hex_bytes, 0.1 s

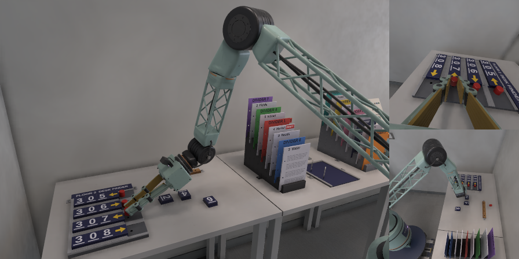R -234 583 836, -77 55 -32, -39 0 92, 21. Base. Camera 639, 0 31 95, 100 0 0

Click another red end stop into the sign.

7FA8008047F17F67E6FFB800800800
